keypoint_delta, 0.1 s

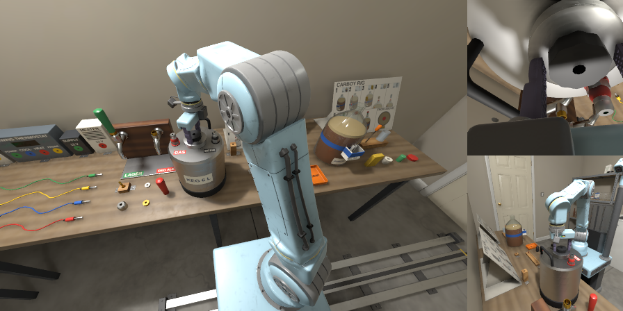R -132 370 474, 0 100 -1, -27 -1 -96, 57. Camera 633, 0 73 68, 100 0 0

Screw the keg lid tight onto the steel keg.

R487500501466500501538500499
